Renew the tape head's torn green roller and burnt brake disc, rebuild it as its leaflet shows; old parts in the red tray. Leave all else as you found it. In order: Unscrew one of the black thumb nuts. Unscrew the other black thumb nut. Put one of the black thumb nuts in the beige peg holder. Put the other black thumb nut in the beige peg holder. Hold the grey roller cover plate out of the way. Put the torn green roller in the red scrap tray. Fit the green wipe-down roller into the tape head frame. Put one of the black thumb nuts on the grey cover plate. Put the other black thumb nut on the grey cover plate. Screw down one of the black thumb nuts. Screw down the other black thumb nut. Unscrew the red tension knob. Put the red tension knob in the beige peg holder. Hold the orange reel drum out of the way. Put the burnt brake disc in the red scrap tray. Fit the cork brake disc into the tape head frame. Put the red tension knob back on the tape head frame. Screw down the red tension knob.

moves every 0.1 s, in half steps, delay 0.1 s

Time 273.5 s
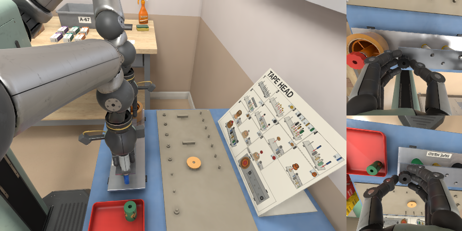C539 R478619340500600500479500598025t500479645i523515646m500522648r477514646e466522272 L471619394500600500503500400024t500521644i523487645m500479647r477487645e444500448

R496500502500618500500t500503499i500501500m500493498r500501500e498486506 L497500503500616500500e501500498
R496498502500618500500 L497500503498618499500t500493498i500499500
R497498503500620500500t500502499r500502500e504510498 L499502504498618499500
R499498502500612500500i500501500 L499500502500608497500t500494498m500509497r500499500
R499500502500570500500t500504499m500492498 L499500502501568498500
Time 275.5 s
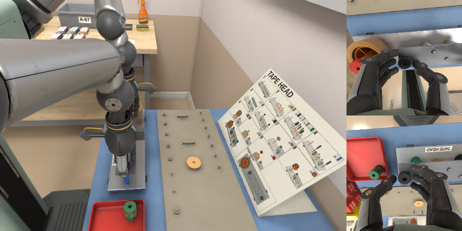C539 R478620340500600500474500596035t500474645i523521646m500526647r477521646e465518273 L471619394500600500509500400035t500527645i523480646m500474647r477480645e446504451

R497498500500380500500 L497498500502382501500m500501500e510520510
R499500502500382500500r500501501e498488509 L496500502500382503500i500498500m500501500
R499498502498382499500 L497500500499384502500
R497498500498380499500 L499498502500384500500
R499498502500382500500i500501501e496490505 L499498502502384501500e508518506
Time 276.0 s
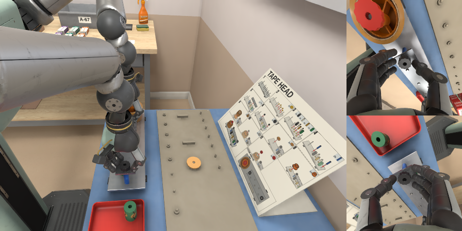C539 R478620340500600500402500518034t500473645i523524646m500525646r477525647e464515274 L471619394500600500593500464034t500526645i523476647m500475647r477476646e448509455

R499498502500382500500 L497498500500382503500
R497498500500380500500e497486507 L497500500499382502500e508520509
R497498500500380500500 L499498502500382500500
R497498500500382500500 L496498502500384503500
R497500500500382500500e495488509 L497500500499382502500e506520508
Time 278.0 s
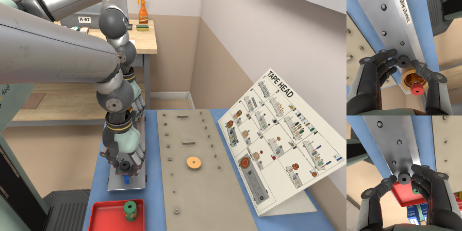C539 R478620340500600500599500488032t500475645i523523647m500524646r477523647e461509277 L471619395500600499406500535030t500525645i523477647m500477647r477477646e453524462

R497498500500554500500t500501500i500499500m500500501r500499500e503502503 L497498500501554498500t500497499i500501500m500502499r500500499
R497498500500596500500t500509497i500495498m500496499r500496498 L497498500501594498500t500489496i500504499m500506498r500504499
R497500500500616500500t500517493i500492497m500491497r500492497 L497500500500614500500t500481492i500508497m500510496r500508497e495482493
R500500500500618500500t500519492i500491496m500489496r500491496 L497500500500616500500m500512496
R500498500500620500500t500517493i500493498m500488496r500493498e505512497 L498498499500618497500t500483493i500507498m500514496r500507498
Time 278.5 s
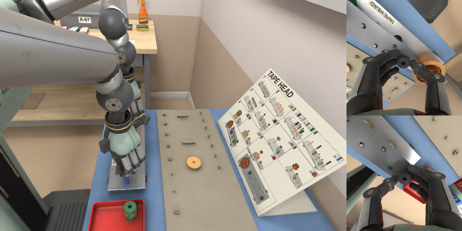C539 R477620340499600500575501433025t500479644i523516646m500522647r477516645e462510276 L471619395500600500442500582024t500519644i523483646m500477647r477483645e452521460

R500498497500618500500t500515494 L498498496500616497500t500486495m500516496
R500498497500618500500t500513495i500499500r500499500 L495498496501616498500t500488496i500501500m500516496r500501501e496480489
R498498496500620500500t500511496i500501501m500488497r500501501 L495498496501618498500t500490497i500499501m500513497r500499501
R498498496500618500500t500509497i500502501m500491497r500502501e505510497 L493498497501618498500t500492497i500497501m500511497r500497501e494480488
R497498495500618500500t500508497i500503501m500490497r500503501 L491498498501616498500t500494498i500496501m500509498r500497501e494480488
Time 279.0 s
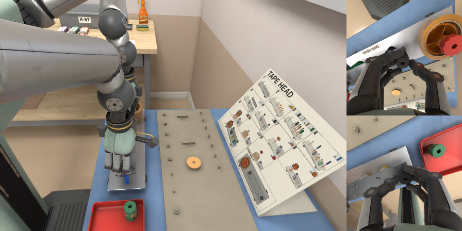C539 R478620341500600500473500404025t500481644i523509644m500523647r477510643e463514275 L472619395500600500547500589024t500518644i523489644m500477647r477489644e451516459

R495498496500620500500t500507498m500491498 L493500499501618498500t500496498i500496501m500508498r500496501e496482486
R495498496500620500500t500507498i500502501r500502501 L493500499501618498500t500497499i500496501m500507498r500496501
R497498497500618500500m500492498 L493500502501618498500m500508498
R496498499500618500500e506512499 L493500502501616498500t500493498i500499500m500508498r500499500e493482487
R496500499500620500500m500493498 L495500503501618498500t500490497i500502500m500509498r500502500
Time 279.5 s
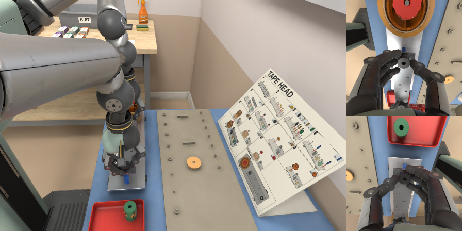C539 R478620340500600501404500471025t500479645i523512645m500522647r477513645e464517273 L472619394500600500599500510025t500521645i523485645m500478647r477484645e449511456

R496498499499618502500t500507498i500501500r500501500 L495500503501616498500t500488496i500503499m500509498
R496498499499618502500t500506498e504512498 L496500505501616498500e493482484
R496500499500620500500 L496500505501618498500
R494498501500618500500m500493498e504510498 L496500505501618498500t500491497i500500501m500508498
R496498502502618501500 L496500505501616498500t500492498i500499501r500499500
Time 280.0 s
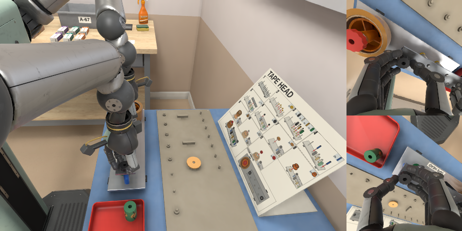C539 R478620340500600500440500580026t500479645i523513645m500522647r477514645e465520272 L471619394500600500545500411024t500520645i523487645m500478647r477486645e447506452

R496498502500618500500t500507498m500492498e504510498 L496500505501616498500t500493498i500498501m500507498e491480482
R496498502500620500500t500508498i500499500r500499500 L498500506500618497500t500494498r500498500
R497498503500618500500m500491498e499492504 L499500504498616499500t500495498i500498500m500506498
R497500503500618500500e498484506 L499500504500616500500m500506499
R497498503500620500500 L497500503501618498500
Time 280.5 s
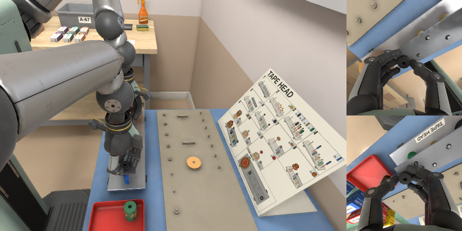C539 R477620340500600500545500589025t500480645i523513645m500523647r477513645e466522272 L471619394500600500442500419025t500521645i523485646m500478647r477484645e444501448

R499498502500610500500t500505498i500501500m500493498r500501500e503508500 L499500502500608497500t500492498i500501500m500508498r500501500e491482477
R499500502501570498500t500504499r500501501 L499502502498570499500t500490497m500509498
R499498502501526498500t500503499i500502501m500494499r500502501 L499500502i500502500r500502500
R499498502500504500500m500494498 Lt500491497m500510497
Lt500493498m500508498
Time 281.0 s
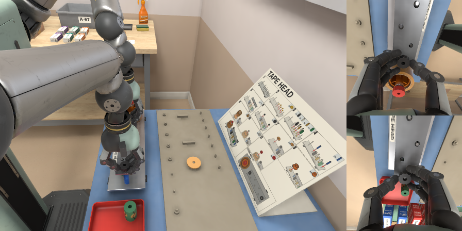C539 R477620340500600500594500534026t500479645i523514645m500522647r477514646e465522272 L471619395500600500402500480024t500520645i523485646m500478647r477485645e442497444

Rt500503499m500495498 Lt500495499i500499500m500506499r500499500
R499500502500498500500t500501500m500499500 L500500500500498500500t500498500i500499500m500502500r500499500
R499500502500488500500t500499500m500501501 L500500500500488500500t500500499m500499500
R499498502500448500500 L499500502500448500500t500500499i500499500r500499500
R499498502500404500500t500499500i500501500m500501500r500501500e498490506 L499500502500406500500t500501500i500499500m500499500r500499500
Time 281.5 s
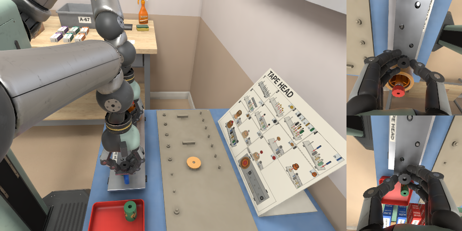C539 R477620340500600500593500537027t500478645i523515646m500523647r477515646e466522272 L471619394500600500403500477026t500521645i523485646m500477647r477485645e442497444

R499500502498386499500t500499500i500502500m500502500r500502500 L500500500499388502500t500501500i500498500m500499500r500498500
R497498500498382499500t500497500i500504500m500504500r500504500e498486506 L498498499499382502500t500502500i500496500m500497500r500496500e514520514
R497498500500380500500t500495499i500508500m500504499r500508500 L500498500502382501500t500504500i500493501m500496500r500493501
R498498499500380500500i500508500m500502499r500508500e496488505 L499500502502382501500t500505500i500493501m500498500r500493501
R498500499500380500500t500498499m500499499 L497500500499382502500i500494501m500500499
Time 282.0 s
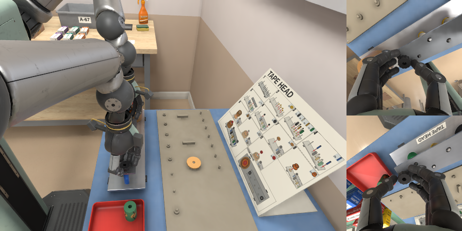C539 R477620340500600500518500598034t500475645i523518646m500526647r477518646e465519273 L471619395500600500466500406032t500524645i523481646m500474647r477481646e445502449

R499498502500382500500t500500501 L496498502499382502500t500501499e509520515
R497498503498382499500t500501500 L496498502500382500500m500501499r500498500
R496498502498380499500e497486510 L497498500502382501500t500499500
R497498500500382500500m500499500 L499498502500384503500
R500498500500380500500e497486507 L499498502499384502500e508520512
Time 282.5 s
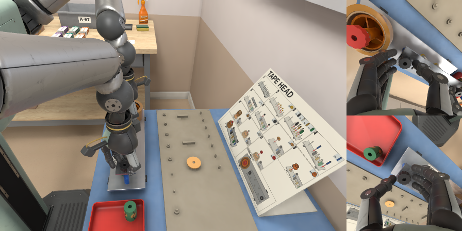C539 R477620340500600500419500559035t500473645i523524646m500526647r477524646e464516274 L471619395500600500569500428034t500527644i523476647m500475646r477476646e447507453

R499498502500380500500 L497498500500382500500
R497498500498380499500 L497500500500382500500
R497498500498382499500e495488509 L497500500499384502500e511522509
R499498502500380500500 L497498500500382503500
R497498500500380500500e495486509 L497498500500382503500
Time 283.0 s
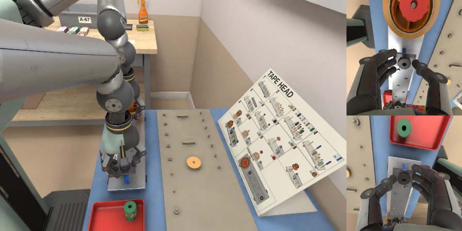C539 R478620340500600500412500453034t500474644i523524646m500525647r477524646e463513276 L471620395500600500596500528034t500527645i523476647m500475646r477475646e449513457

R497498500500382500500 L499500502499384502500
R497498500500382500500e504508498 L499498502500382500500e506518508
R499498502500380500500 L497498500500382500500
R498500499500380500500 L498498499500384503500e506516505
R497500500501380498500 L497500500499384502500
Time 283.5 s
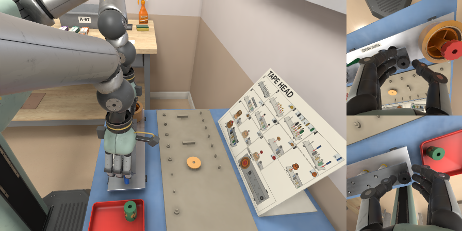C539 R478620340499600500504500400034t500474644i523524646m500525647r477524646e462512276 L471619395500600500518500598034t500527645i523476647m500475646r477475646e451518459

R497498500498382499500 L497498503500382500500
R497498500498382499500e506510499 L497498500499382502500e506518505
R499498502500380500500 L499500502499382502500
R498500499500390500500 L500500500499392502500
R497498500500430500500 L497498500500432500500
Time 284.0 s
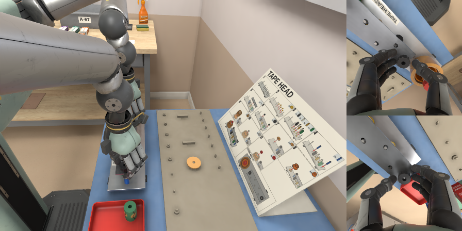C539 R477620340500600500591500460034t500474644i523524646m500525647r477524646e462511276 L471619395500600500420500561034t500527645i523476647m500475646r477475646e453523461

L497498500500476500500e501498496
hold
L497498500500500500500
hold
hold
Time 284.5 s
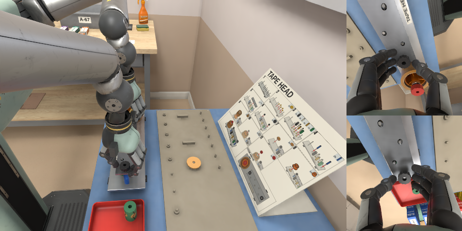C539 R477620340500600500599500489034t500474644i523524646m500525647r477524646e462511276 L471619394500600500406500534034t500527645i523476647m500475646r477475646e453524461

R499498502500502500500t500501500i500499500m500498500 L497498500500502500500t500498500i500502500m500501500r500501500
R499498502500504500500t500504500i500496500m500495500r500496500 L497498500500504500500t500495500i500505500m500504500r500504500
R497498500500506500500 L497500500500506500500t500495500
R497500500500514500500t500504500i500496500m500495500 L499500502500514500500t500495500i500505500m500504500r500504500
R497500500500552500500t500504500i500496500m500499500r500496500 L497498500500552500500t500499500i500501500m500499500r500501500
R497498500500594500500t500505499i500498500m500496499r500499500e504508498 L497498500501594498500t500490497i500504499m500505499r500503499
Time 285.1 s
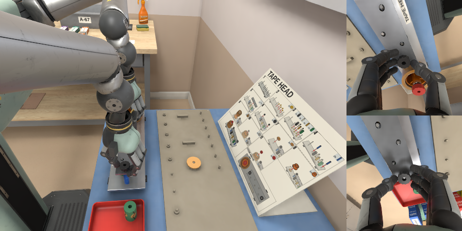C539 R477620340499600500599501483027t500477645i523521646m500522647r477521646e462511276 L471620395500600500408500540028t500523645i523480647m500477646r477479646e453524461

R497498500500614500500t500517494i500493498m500490497r500493498 L497500500500612497500t500482493i500508497m500510497r500508498
R497498500500620500500t500526487i500488495m500484494r500488495 L497500500500616497500t500476489i500512496m500514496r500511497e494482495
R498500499500620500500t500525488r500489496 L498498499501618498500t500481491i500508497m500513496r500508497
R500500497500620500500t500522490i500492498m500482494e504510495 L500498497501620498500t500483493i500505499m500516496r500505499
R501498496500618500500t500517493i500498500r500498500 L498498493500618500500t500488496i500500501m500514497r500500501
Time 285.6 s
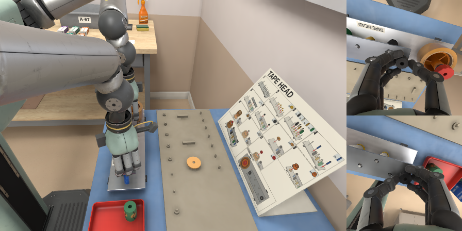C539 R477620341499600500539500408024t500482643i523510643m500523647r477510642e463515275 L471620395500600500483500599023t500516643i523491643m500475647r477488644e452520460

R499498494500620500500t500515495i500501502m500482495r500501502 L495498493501618498500t500491497i500498501m500512497r500498501e496480486
R498498493501620498500t500513496i500503502m500485497r500503502 L494498495501618498500t500493498i500497501m500511498r500497501e494478488
R497498495500618500500t500511497i500504502m500487497r500503502 L493498497501616498500t500495498i500496501m500509498r500496501e494480488
R495498496500620500500t500510497i500504501m500489497r500504501 L493500497500618500500t500497499i500496502m500507499r500496502e494482488
R495500496500620500500t500507497i500505501m500491497r500504501 L493500499501618498500t500497499i500496502m500506499r500496502e494482488
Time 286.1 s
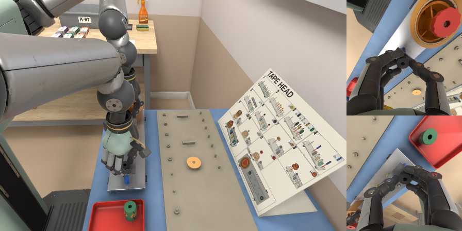C539 R478620340500600500435500424024t500480644i523510644m500522647r477511644e464517273 L472619395500600500579500561024t500519645i523489644m500477647r477487644e450514457

R495500496500620500500t500505498i500505501m500492498r500505501 L493500502501618498500i500497501r500497501
R494500498500620500500t500504498i500504501m500493498r500504501e506512499 L493500502501618498500
R496500499500618500500t500506498m500492498 L494500501501616498500m500504499
R496500499500620500500t500510497i500499500m500490497r500499500 L495500503501618498500e493480484
R496500499500620500500t500513496i500497499m500489497r500497499 L495500503500618500500t500494498m500504499
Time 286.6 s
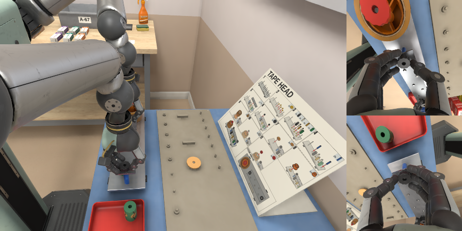C539 R478620340500600500403500525026t500479645i523515645m500522647r477516645e465520272 L471619394500600500590500457025t500521645i523485646m500478647r477483646e448510454

R496500499500618500500t500513495m500488497e504510501 L495500503501618498500t500493498m500505499
R496500502502618501500i500497499r500497499e502504501 L495500503501618498500t500492498i500501500r500501500
R496498502502620501500t500511496i500499500r500499500e498488506 L495500503501618498500
R496498502500618500500t500509497 L497502503500616500500
R497500503500620500500t500508498i500501501m500489497r500501501e502502504 L496502505500618500500t500493498e491480482
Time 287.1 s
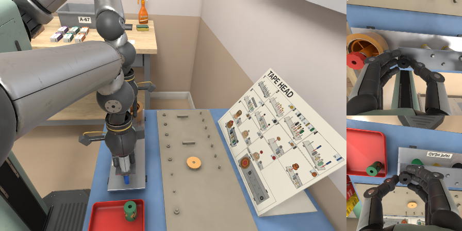C539 R478620340500600500480499598024t500480644i523512644m500522647r477513644e465521272 L471619394500600500503500400025t500521645i523485646m500478647r477483646e446504450

R497500503500618500500t500507498m500490497 L498500506500616497500t500495499i500499500r500499500
R497498503500618500500t500507498i500502500r500502500 L497500503500618497500t500496499m500504499
R499500502500620500500t500506498r500502500e506510499 L499502504500618500500t500497499i500498500r500498500e491482480
R499500502500612500500t500505499m500491498 L499502502500610500500
R499498502500570500500i500501501m500490498 L499500502501568498500t500497499
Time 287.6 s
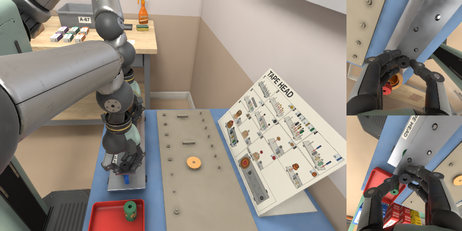C539 R477620340500600500579500561025t500480645i523514645m500522647r477515645e466523271 L471620394500600500413500452025t500521645i523485646m500478647r477483646e443498446

R499500502500526500500t500507497m500489497 L499500502500526500500t500495499i500501500m500505499r500501500
Rt500508497i500499500r500499500 Lt500493498m500506499
Rm500490497 Lt500492497i500502499m500507498r500502499
Rt500506498i500500499m500493498r500500501 Lt500494499i500501500m500505499
R500500500500498500500t500502499i500501500m500498499r500501500 L499500502500496500500t500498500i500499500m500502500r500499500
